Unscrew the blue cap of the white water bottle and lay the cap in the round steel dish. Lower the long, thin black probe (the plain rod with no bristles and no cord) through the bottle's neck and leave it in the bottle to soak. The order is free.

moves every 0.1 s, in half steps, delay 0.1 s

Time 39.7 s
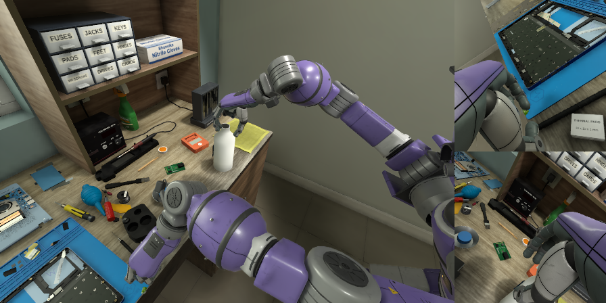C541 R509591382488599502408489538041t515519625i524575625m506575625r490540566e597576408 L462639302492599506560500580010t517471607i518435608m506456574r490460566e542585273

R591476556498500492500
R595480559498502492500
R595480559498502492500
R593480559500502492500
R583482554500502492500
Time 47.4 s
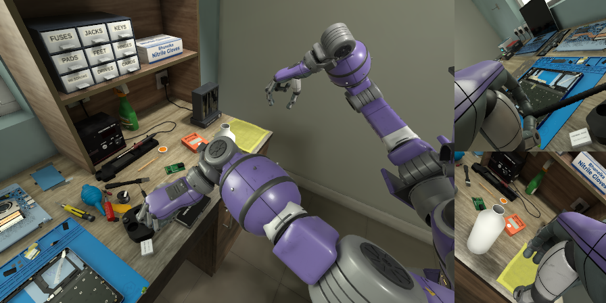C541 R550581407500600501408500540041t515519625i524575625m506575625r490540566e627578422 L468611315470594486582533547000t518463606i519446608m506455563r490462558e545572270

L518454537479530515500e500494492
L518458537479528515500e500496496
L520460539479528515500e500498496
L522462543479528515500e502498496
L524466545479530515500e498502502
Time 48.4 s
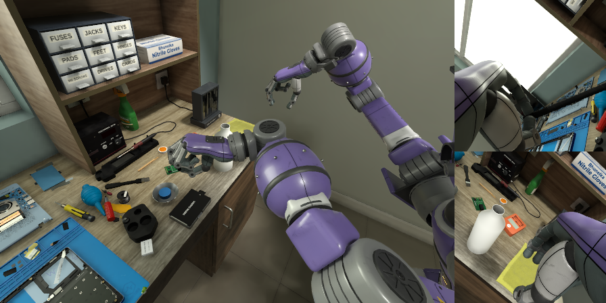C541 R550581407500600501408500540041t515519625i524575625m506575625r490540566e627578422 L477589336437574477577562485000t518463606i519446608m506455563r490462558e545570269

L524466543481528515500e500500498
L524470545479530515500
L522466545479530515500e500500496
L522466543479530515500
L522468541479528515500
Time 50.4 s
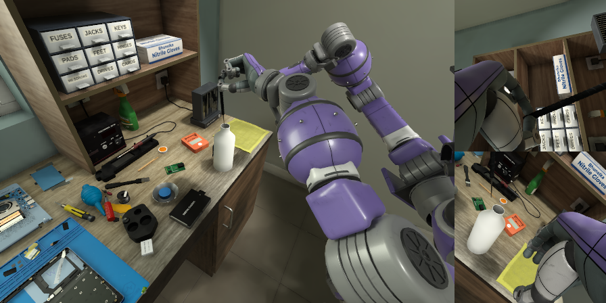C541 R550581407500600501408500540041t515519625i524575625m506575625r490540566e627578422 L498553383408527528480531407000t518463606i519446608m506455563r490462558e550563275

L524496549479530515500
L524500549479530515500
L522504545481526515500
L518504539485522511500
L513504529490516510500e510508533
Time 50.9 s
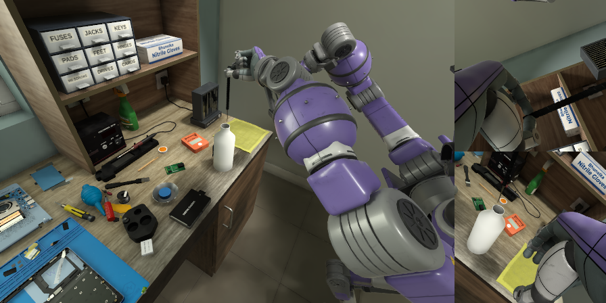C541 R550581407500600501408500540041t515519625i524575625m506575625r490540566e627578422 L504551396414522546455511411000t518463606i519446608m506455563r490462558e553563284

L509502518492510506500e511502523
L506502510496506504500
L502502504
hold
hold
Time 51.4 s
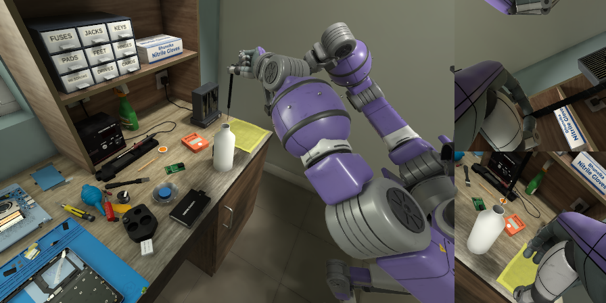C541 R550581407500600501408500540041t515519625i524575625m506575625r490540566e627578422 L506552401418521553447503415000t518463606i519446608m506455563r490462558e555565290

L500502500
L496506500
L494510500
L494516500
L496524500
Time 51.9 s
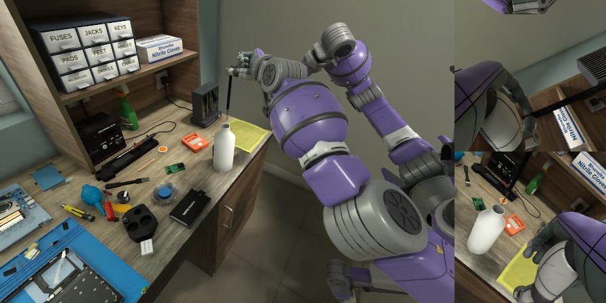C541 R550581407500600501408500540041t515519625i524575625m506575625r490540566e627578422 L506553400418521553447503415000t518463606i519446608m506455563r490462558e555565289

L496530500
L498544500
L498562500
L500580502e483518481
L498596502
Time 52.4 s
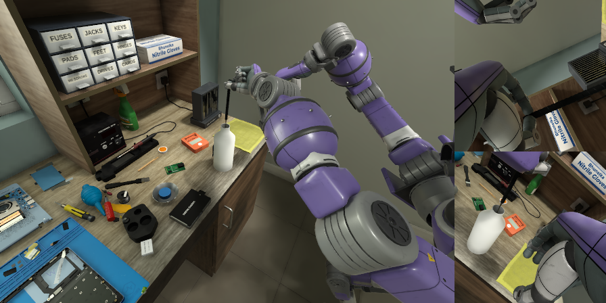C541 R550581407500600501408500540041t515519625i524575625m506575625r490540566e627578422 L505565401417521552447503415000t518463606i519446608m506455563r490462558e552569287

L500602502
L498602500
L498594500
L500584502
L500562502
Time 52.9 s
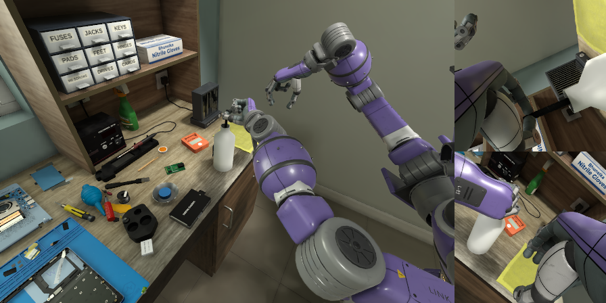C541 R550581407500600501408500540041t515519625i524575625m506575625r490540566e627578422 L505590401418521553447503415000t518463606i519446608m506455563r490462558e546581283

L500546500
L498528498
L500518500
hold
hold
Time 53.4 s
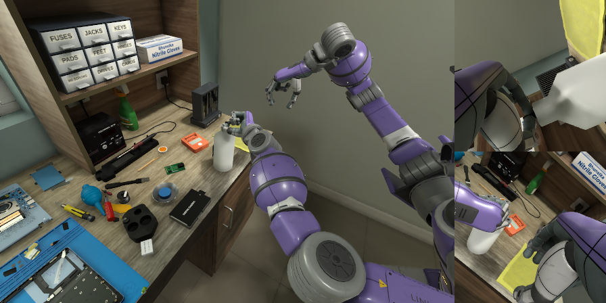C541 R550581407500600501408500540041t515519625i524575625m506575625r490540566e627578422 L505599401418521552447503415000t518463606i519446608m506455563r490462558e544591283

L500500500
hold
Lt501492496i501508495r500500501
Lt500497499i500503499r500500501
Lt500501500i500499500r500500499
Lt500501500r500500499
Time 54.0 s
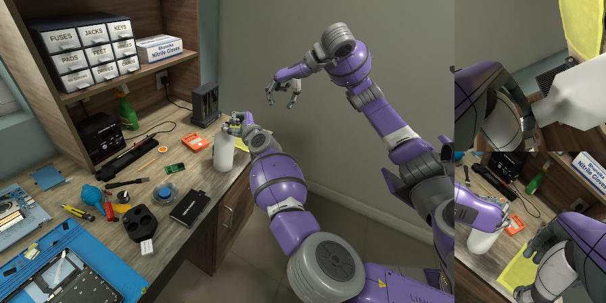C541 R550581407500600501408500540041t515519625i524575625m506575625r490540566e627578422 L505599401418521553447503415000t517463606i519445608m506455563r490462559e544591283

Lt500502500i500498500
Lt500503501i500497500
L500498500t500506500i499493500m500500502r500500502
L500492500t500511500i499488499m500501506r500499505
L502484498t499514501i498485500m500502507r500499506
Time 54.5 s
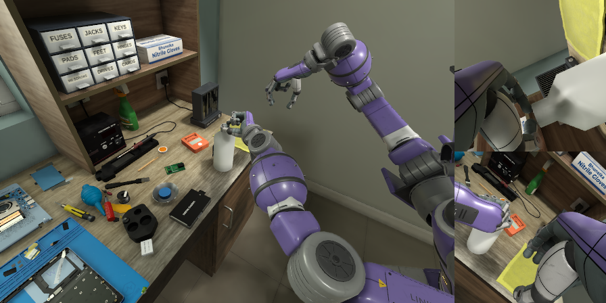C541 R550581407500600501408500540041t515519625i524575625m506575625r490540566e627578422 L505599401418521553447503415006t517468606i518439608m506455564r490462559e544591283

L508470492t498512502i498486500m500501507
L515460485t498508500m500500505r500499503
L524448469m500499504r500499502
L532444454t501501499r500499502
L543440438t501500500
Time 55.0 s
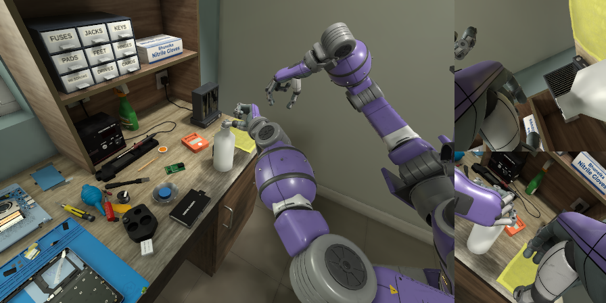C541 R550581407500600501408500540041t515519625i524575625m506575625r490540566e627578422 L509589396418521552447503415028t515483607i516423608m506456573r490460565e544586279

L550444428
L549450430e495464434
L543458436e499466442
L532468456
L520482469
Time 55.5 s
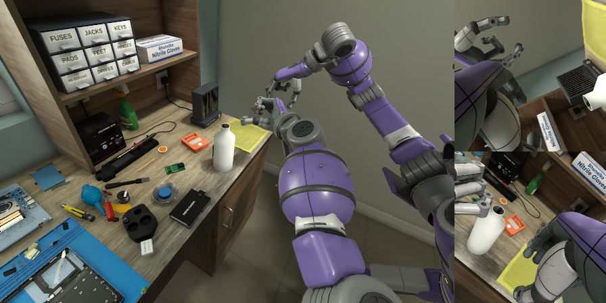C541 R550581407500600501408500540041t515519625i524575625m506575625r490540566e628577422 L520576380417521553447503415028t516483607i516423608m506456574r490460566e542578263

L509490486
hold
L500500500
hold
hold
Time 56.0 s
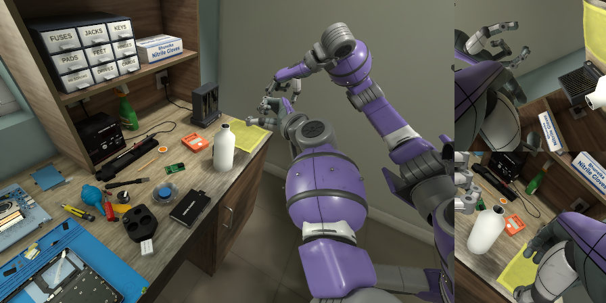C541 R550581407500600501408500540041t515519625i524575625m506575625r490540566e627578422 L522574377418521552447503415028t516483607i516423608m506456574r490460566e542577259

hold
hold
hold
hold
hold
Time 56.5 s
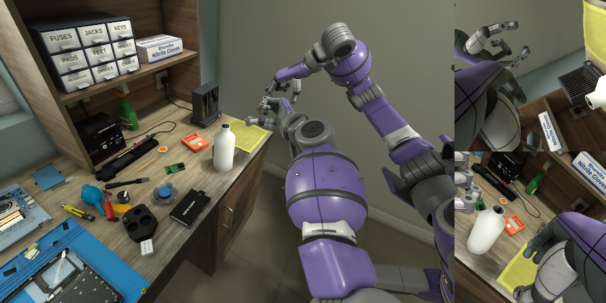C541 R550581407500600501408500540041t515519625i524575625m506575625r490540566e628578422 L522574377418521552447503415028t516483607i516423608m506456574r490460566e542577259

hold
hold
hold
hold
hold
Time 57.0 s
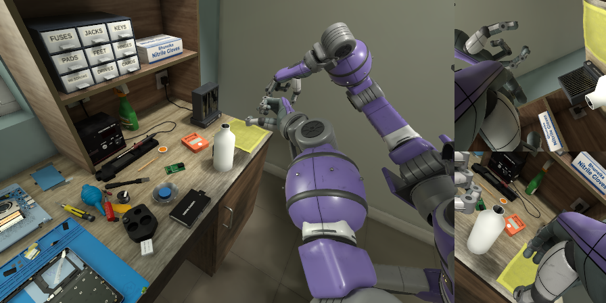C541 R550581407500600501408500540041t515519625i524575625m506575625r490540566e628578422 L522574377418521552447503415028t516483607i516423608m506456574r490460566e542577259

done
